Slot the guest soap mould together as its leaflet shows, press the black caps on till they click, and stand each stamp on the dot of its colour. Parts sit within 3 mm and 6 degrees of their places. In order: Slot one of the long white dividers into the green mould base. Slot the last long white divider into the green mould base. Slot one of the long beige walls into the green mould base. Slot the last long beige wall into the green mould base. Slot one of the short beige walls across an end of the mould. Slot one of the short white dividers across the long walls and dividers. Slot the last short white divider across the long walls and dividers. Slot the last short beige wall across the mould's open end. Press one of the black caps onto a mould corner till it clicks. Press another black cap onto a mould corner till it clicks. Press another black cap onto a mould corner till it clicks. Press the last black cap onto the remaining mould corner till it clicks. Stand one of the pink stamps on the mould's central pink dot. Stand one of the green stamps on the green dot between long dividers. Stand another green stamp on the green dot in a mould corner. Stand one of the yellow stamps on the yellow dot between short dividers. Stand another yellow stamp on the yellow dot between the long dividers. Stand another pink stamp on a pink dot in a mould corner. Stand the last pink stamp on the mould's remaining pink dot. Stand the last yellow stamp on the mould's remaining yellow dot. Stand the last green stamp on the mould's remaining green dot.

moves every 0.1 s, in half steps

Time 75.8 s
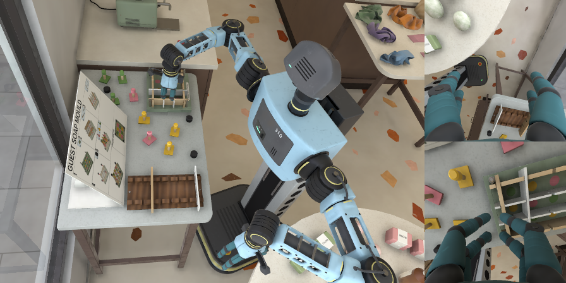C554 R492763490499600502515498599014t519485631i519515631m481515631r481485631e549711540 L560743325500600500407500463112t519566631i519434631m481434631r481566631e631700300

R561500354498562500500
R563500354496564499500
R563500354496566499500
R563500354496566499500
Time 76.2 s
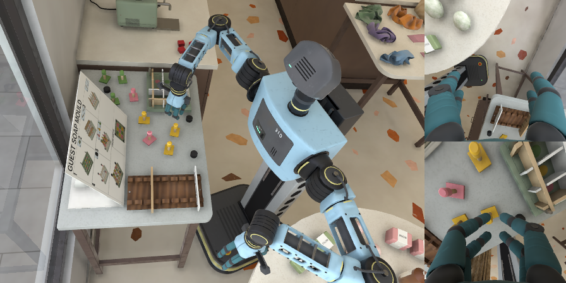C554 R502763466499600502548499588014t519485631i519515631m481515631r481485631e534704535 L560743325500600500407500463112t519566631i519434631m481434631r481566631e632700300

R563500354496568497500
R561500354496568497500e375444377
R563500352496566499500e384446361
R561500354496564499500e400450347
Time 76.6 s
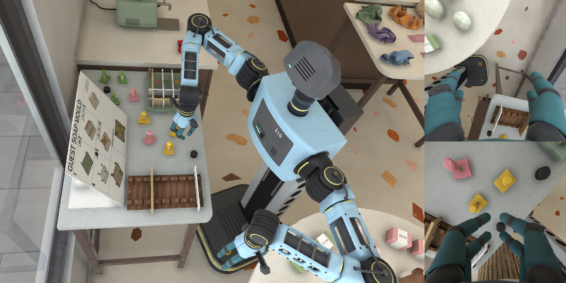C554 R511763442500600502577499564014t519485631i519515631m481515631r481485631e512695517 L560743325500600500407500463112t519566631i519434631m481434631r481566631e632700300

R563500354496564499500
R563502354496562499500
R563506356496558499500
R559518368496552499500
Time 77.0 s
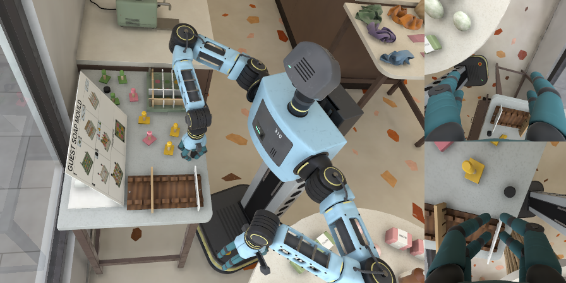C554 R520763419499600501594500534014t519485631i519515631m481515631r481485631e500690489 L560743324500600500407500463112t519566631i519434631m481434631r481566631e632701300

R549534389496544499500
R538546419496532499500
R522548453
R512540480e499514467
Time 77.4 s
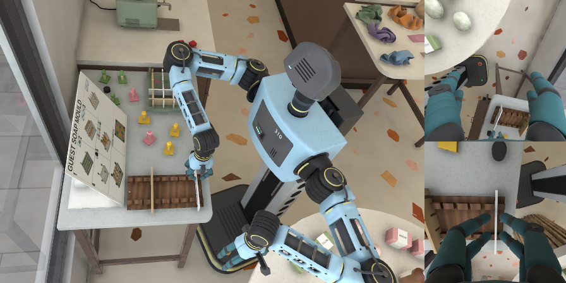C554 R526769403500600501599500514014t519485631i519515631m481515631r481485631e498693470 L560743324500600500407500463112t519566631i519434631m481434631r481566631e632701300

hold
R502512500
hold
hold
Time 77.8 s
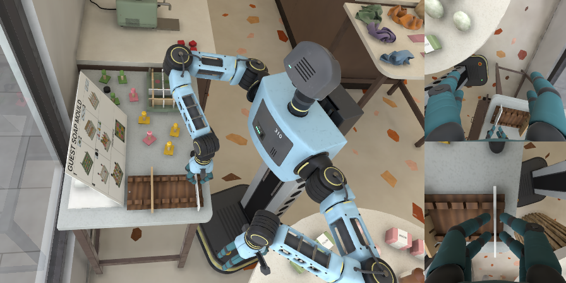C554 R527773402500600500599500513014t519485631i519515631m481515631r481485631e498694469 L560743324500600500407500463112t519566631i519434631m481434631r481566631e632700300

hold
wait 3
R499498506
hold
hold
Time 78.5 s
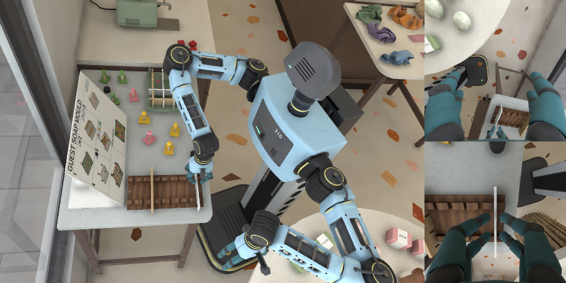C554 R527773402500600500599500513014t519485631i519515631m481515631r481485631e498694469 L560743324500600500407500463112t519566631i519434631m481434631r481566631e632700300

hold
R502500502
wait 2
R502512502
R502522502
R502530502
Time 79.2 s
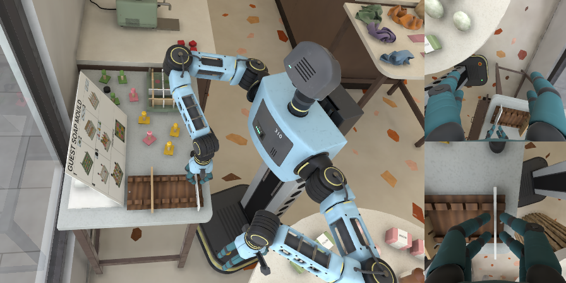C554 R527774402500600500599500513014t519485631i519515631m481515631r481485631e498694469 L560743324500600500407500463112t519566631i519434631m481434631r481566631e632700300

R502532500
R502528500
R502522502t500505500i500494500m500495500r500505500
R502514502
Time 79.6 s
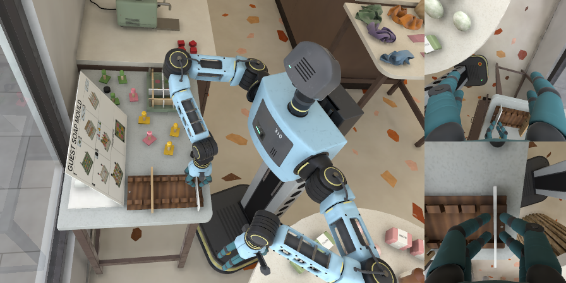C554 R527779402500600500599500513012t519486631i519514631m481514631r481486631e498697468 L560743324500600500407500463112t519566631i519434631m481434631r481566631e632700300

R502508502t500505500i500494500m500495500
Rt500505500i500494500m500494500r500505500
Rt500505500i500494500m500495500r500505500
Rt500500499i500499499m500497500r500501500
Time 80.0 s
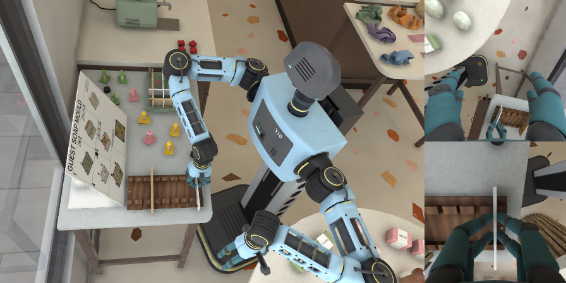C554 R527780402500600500599500513001t519491632i519509632m481509632r481491632e498697467 L560743324500600500407500463112t519566631i519434631m481434631r481566631e632700300

Rt500505498i500491496m500493497r500507497
R500502502t500509495i500484492m500485492r500514493
Rt500513494i500479489m500481489r500519490
R500488502
R501466504
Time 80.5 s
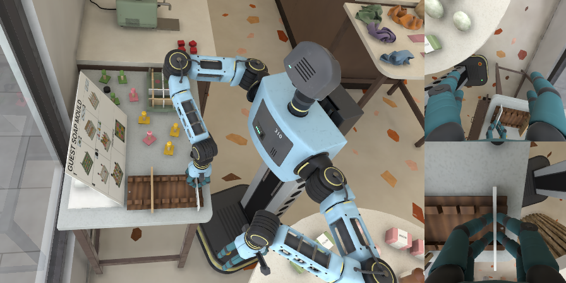C554 R527780402500600500599500513000t519492631i519507631m481507631r481492631e498697467 L560743324500600500407500463112t519566631i519434631m481434631r481566631e632701300

R499436508500504500500
R493408517500508500500
R479398543500518500500
R460408579500528500500
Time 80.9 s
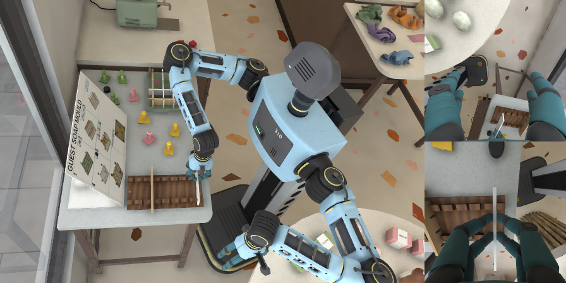C554 R526767404500600499600500509000t519492631i519507631m481507631r481492631e498692473 L560743324500600500407500463112t519566631i519434631m481434631r481566631e632700300

R443434612502540500500
R433462635502548498500e534494662
R431484647502554498500e551510669
R432496651502556498500e567526666
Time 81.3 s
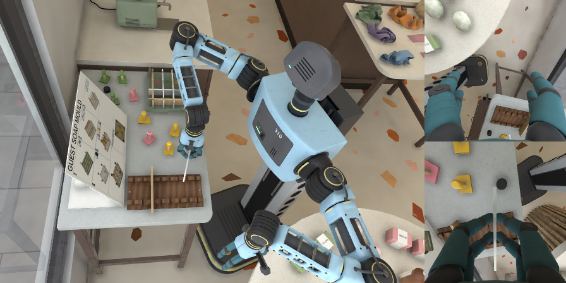C554 R515759424500600499599500484000t519492631i519507631m481507631r481492631e503689498 L560743324500600500407500463112t519566631i519434631m481434631r481566631e632700300

R438500652502558500500e585540658
R442500654502560500500e603550649
R447500657502562500500e617558635
R451500658502562500500
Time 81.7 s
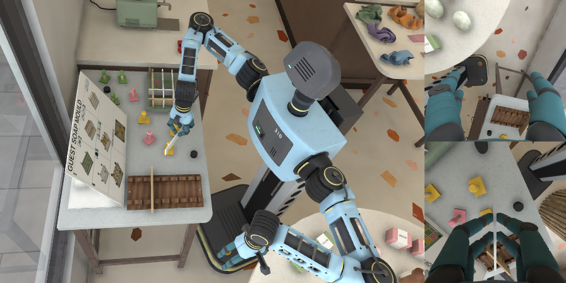C554 R505759448500600498588499453000t519492631i519507631m481507631r481492631e519697524 L560743324500600500407500463112t519566631i519434631m481434631r481566631e632701300

R457500661502564498500
R463502662502564498500
R467500663502562498500e629562554
R472502664504562501500e623558539
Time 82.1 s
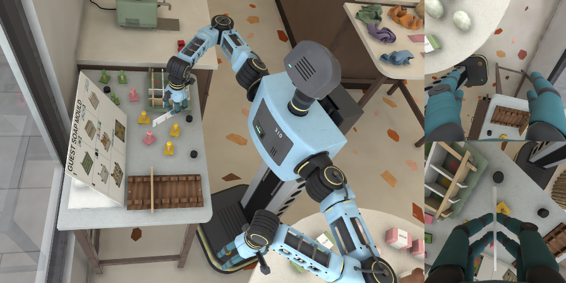C554 R498759474501600498567498426000t519492631i519507631m481507631r481492631e541707538 L560743325500600500407500463112t519566631i519434631m481434631r481566631e632700300

R478502665504560501500e613552525
R484502666504558499500e601540515
R488502666502556498500e586530506
R492502667502554498500e575522502
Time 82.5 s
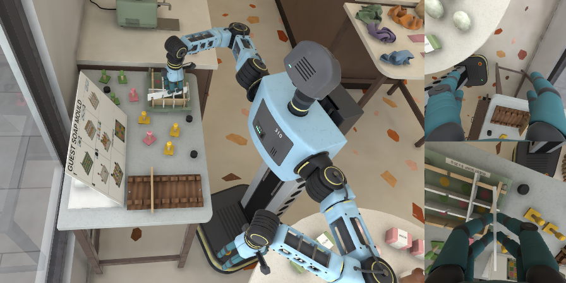C554 R495759500500600498539498408000t519492631i519507631m481507631r481492631e559715541 L560743325500600500407500463112t519566631i519434631m481434631r481566631e632700300

R496510656502548500500e562502502
R497520637502540500500e548494502
R499530603504530501500e532486503
R501536565e518494501
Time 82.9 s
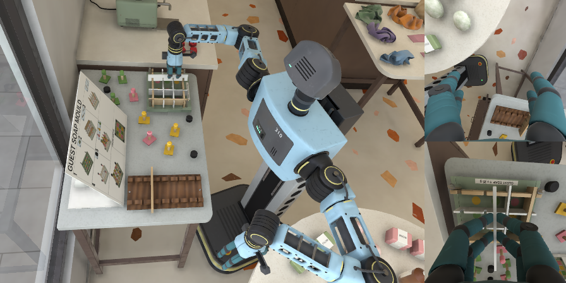C554 R494762523500600497516497401000t519492631i519507631m481507631r481492631e568715542 L560743325500600500407500463112t519566631i519434631m481434631r481566631e632700300

R503532533
R502520512
hold
hold
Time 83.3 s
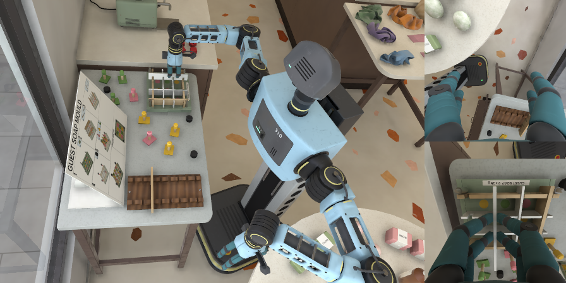C554 R494766527500600499513499401000t519492631i519507631m481507631r481492631e569715542 L560743325500600500407500463112t519566631i519434631m481434631r481566631e631701300

R502500500
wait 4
R503498496
hold
hold
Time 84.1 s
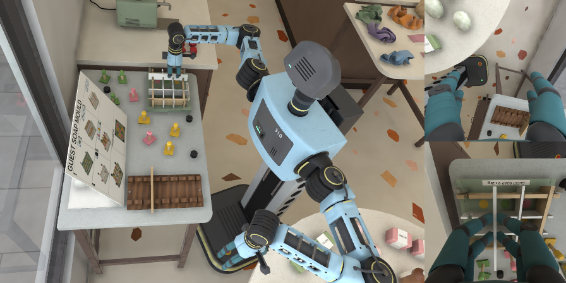C554 R494766527500600499513499401000t519492631i519507631m481507631r481492631e569715542 L560743325500600500407500463112t519566631i519434631m481434631r481566631e631701300

hold
hold
R502502498
R502506498498500500500i500481490m500483491r500519490
R504510499
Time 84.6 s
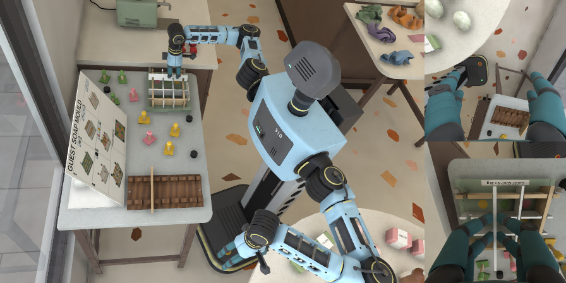C554 R494767527500600498513498401000t519492631i519507631m481507631r481492631e569715542 L560743325500600500407500463112t519566631i519434631m481434631r481566631e631701300

R504512499
R504512501
R502512500
R502514500
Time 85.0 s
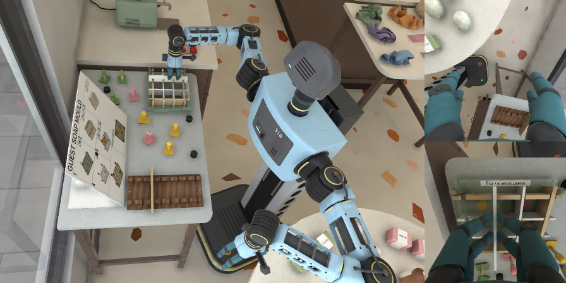C554 R494769527500600498513498401000t519492631i519507631m481507631r481492631e569715542 L560743325500600500407500463112t519566631i519434631m481434631r481566631e631701300

R502514500
R502514500
R502514500
R502514500
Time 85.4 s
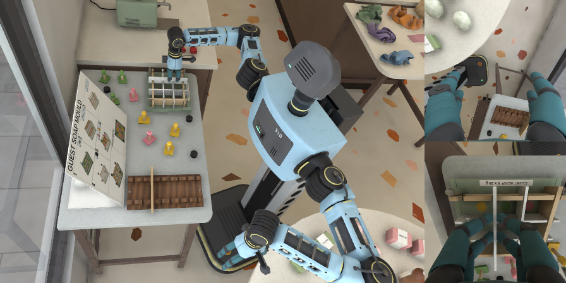C554 R494771527500600498513498401000t519492631i519507631m481507631r481492631e569715542 L560743325500600500407500463112t519566631i519434631m481434631r481566631e631701300

R502514500
R502514500
R502514498
R502516498
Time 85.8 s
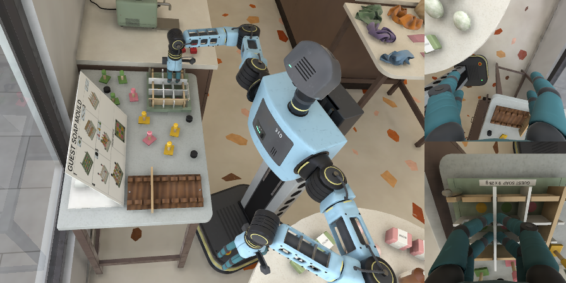C554 R494774527500600498512498401000t519492631i519507631m481507631r481492631e569715542 L560743325500600500407500463112t519566631i519434631m481434631r481566631e631701300

R502516498e500508498
R503514496
R503512496
R503510496
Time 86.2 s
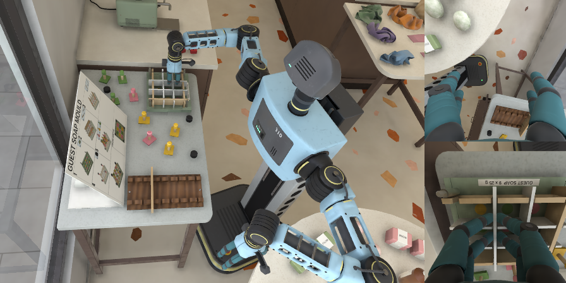C554 R494776527500600498512498401000t519492631i519507631m481507631r481492631e569715542 L560743325500600500407500463112t519566631i519434631m481434631r481566631e632700300

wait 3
Rt500506498i500490496m500491496r500510496
R504498499t500501500i500501500m500501500r500501500
Rt500498500i500502500m500502500r500498500
Rt500496500i500504500m500504500r500496500
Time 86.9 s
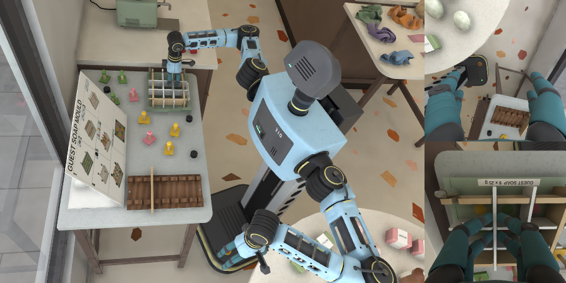C554 R494777527500600498513498401003t519490631i519509631m481509631r481490631e569715542 L560743325500600500407500463112t519566631i519434631m481434631r481566631e632700300

Rt500494500i500507500m500506500r500495500
R502500498t500494500i500506500r500494500
Rt500497500r500497500
hold
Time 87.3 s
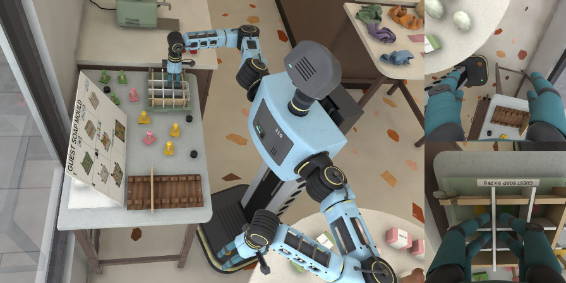C554 R494777527500600498513498401014t519484631i519515631m481514631r481484631e569715542 L560743325500600500407500463112t519566631i519434631m481434631r481566631e632700300

R502486500t500501500
R502464498
R501442480500496500500t500499500i500501500m500502500r500499500
R498428449500486500500e484496501
